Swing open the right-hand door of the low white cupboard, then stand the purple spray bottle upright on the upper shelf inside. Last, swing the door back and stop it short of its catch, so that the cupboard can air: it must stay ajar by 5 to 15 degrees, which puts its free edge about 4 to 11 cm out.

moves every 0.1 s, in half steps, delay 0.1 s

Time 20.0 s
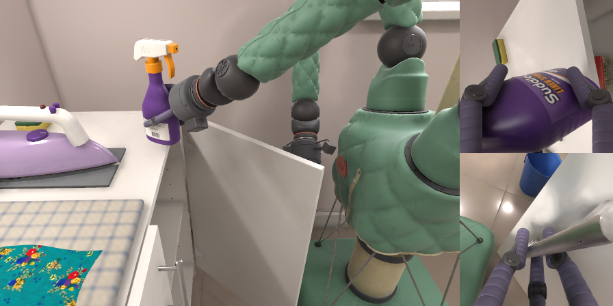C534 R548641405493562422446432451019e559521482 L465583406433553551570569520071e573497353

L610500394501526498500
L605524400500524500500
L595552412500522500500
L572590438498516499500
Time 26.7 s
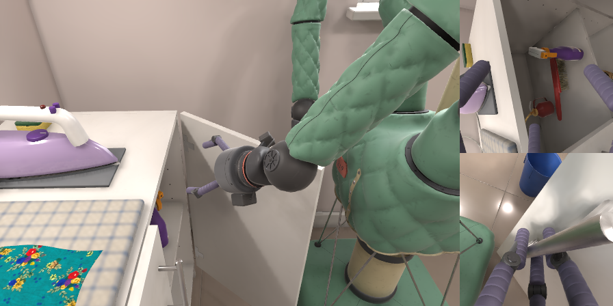C534 R548641405493562422446432451019e559521482 L488600382445554564579559517102e575501338

L516352478527486469500
L515368480525488470500
L514390484521490475500
L510424489515494482500
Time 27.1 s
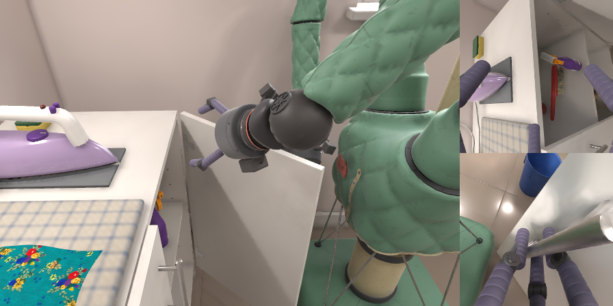C534 R548641405493562422446432451019e559521482 L490578379449553567585543531102e586489338

L506456494
hold
hold
L502494501
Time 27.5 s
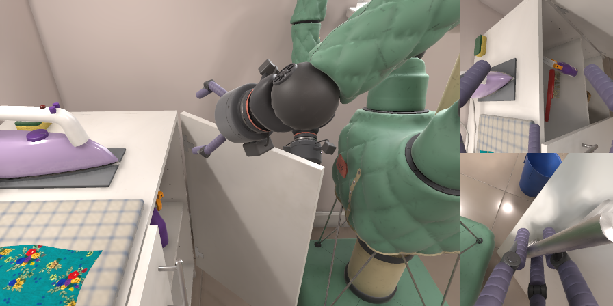C534 R548641405493562422446432451019e559521482 L491571378451553569587536534102e590485339

hold
hold
R489496482501504498500
R473496461501508498500
R452496435501514498500
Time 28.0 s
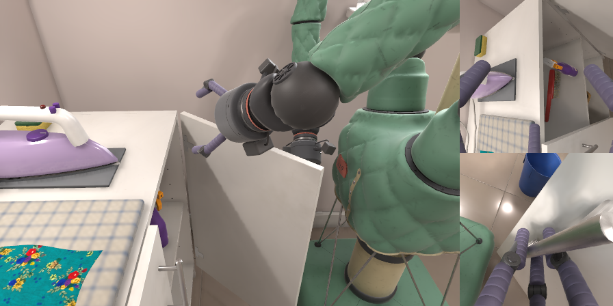C534 R547641404492562422445432452019e559521482 L491571378451553569587536534102e590485339

R436496421498516499500
R422496412498518499500
R412496409498520499500
R405496413498522499500
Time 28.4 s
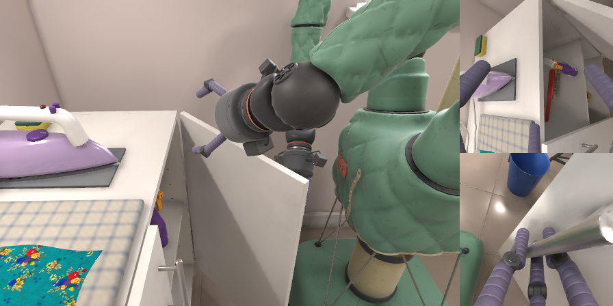C534 R537641392485562423441432457019e558522471 L491571378451553569587536534102e590485339

R400496416498522499500
R395496422498522499500
R391496427498522499500
R387496434498522499500
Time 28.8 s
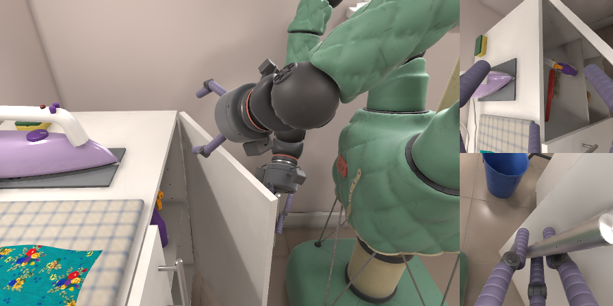C534 R521641378476562426436432464019e556525460 L491571378451553569587536534102e590485339

R385496440498522499500
R388496450498522499500
R396496458498520499500
R413496469498516499500
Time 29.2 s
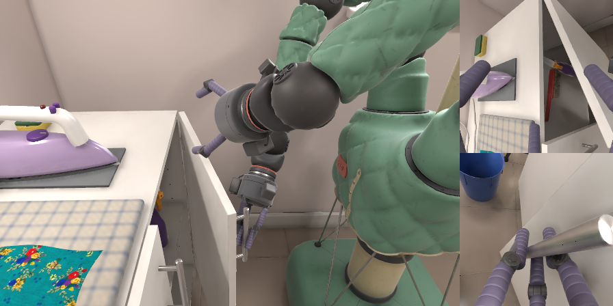C534 R503641368467562429432432472019e553530451 L491571378451553569587536534102e590485339

R431496479498512499500
R458496488
hold
hold
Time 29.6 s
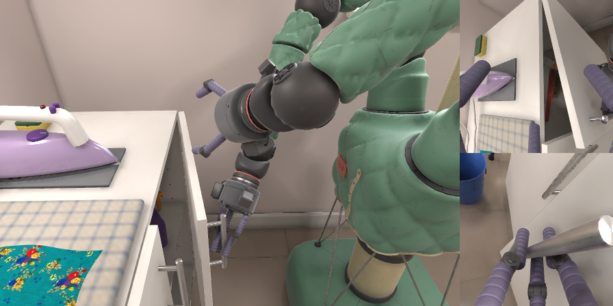C534 R492641365462562431430432477019e550533447 L491571378451553569587536534102e590485339

hold
hold
R499496502498500499519
hold
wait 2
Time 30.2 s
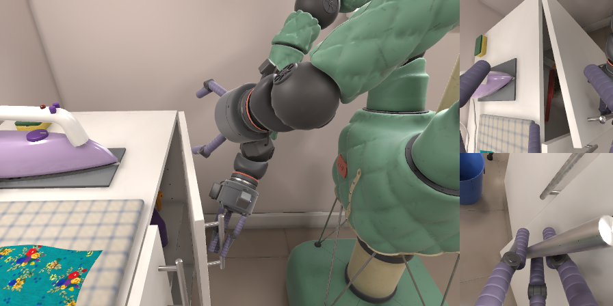C534 R491641365462562432430432477019e550533447 L491571378451553569587536534102e590485339

hold
hold
R509494511
R518486527e501484517
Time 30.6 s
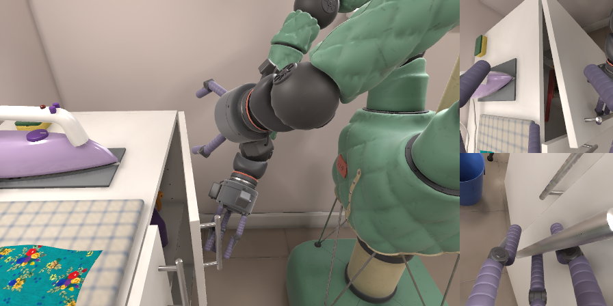C534 R491641365462562431430432477038e549533447 L491571378451553569587536534102e590485339

R527478545
R535472558500500500503
R541464565500500500521
R549456567
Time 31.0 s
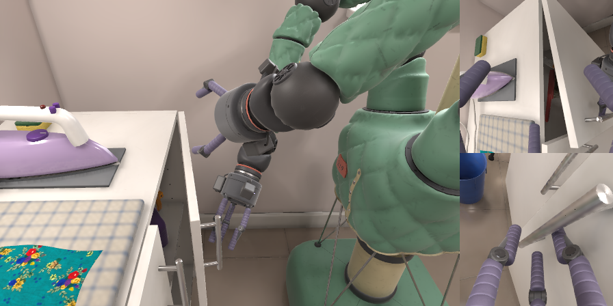C534 R494638370462562431430432477038e551530451 L491571378451553569587536534102e590485339

R557444568500500500540
R564436568500500500540
R562438561500500500540
R553446550500500500539
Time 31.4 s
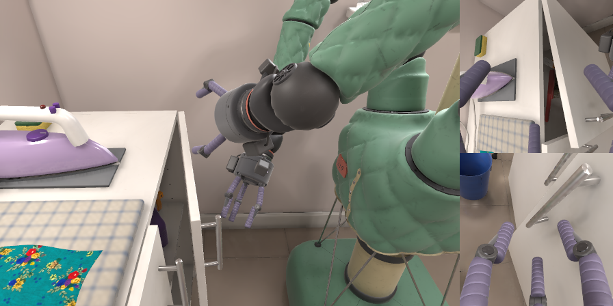C534 R503631381462562431430432477063e557521460 L491571378451553569587536534102e590485338

R539462534
R523476520
hold
hold
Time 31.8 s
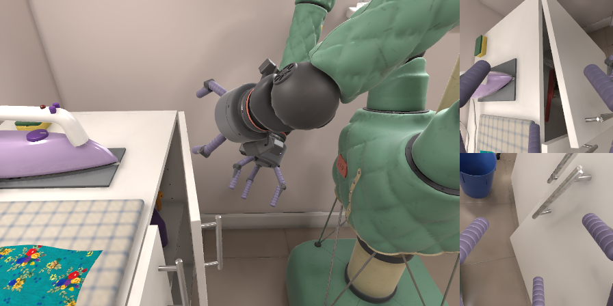C534 R510624387462562431430432478102e564514466 L491571378451553569587536534102e590485338

hold
hold
hold
hold
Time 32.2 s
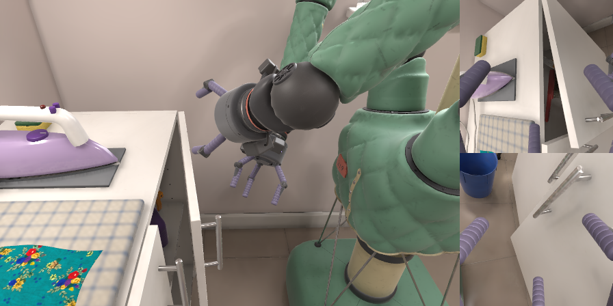C534 R510624387462562431430432477102e564513466 L491571378451553569587536534102e590485338

hold
hold
hold
hold
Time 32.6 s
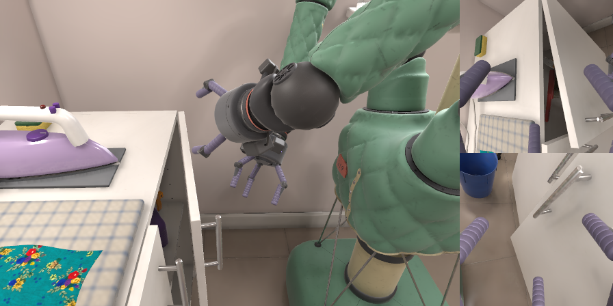C534 R510624387462562431430432477102e564513466 L491571378451553569587536534102e590485339

done
